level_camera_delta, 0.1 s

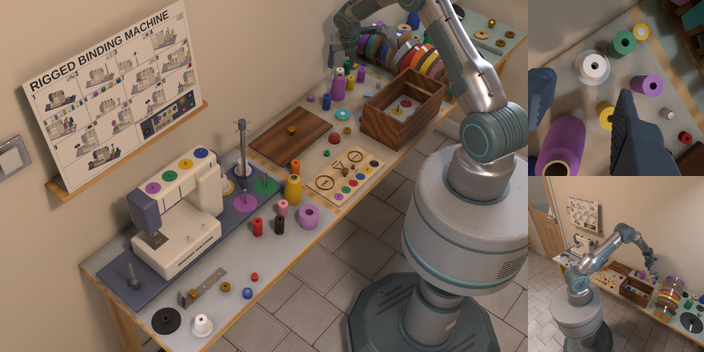R 302 1238 1671, 14 94 31, 99 -13 -6, 55. Base. Camera 1341, 0 74 68, 100 0 0

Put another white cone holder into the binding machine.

R504507509502500500500 B500500500
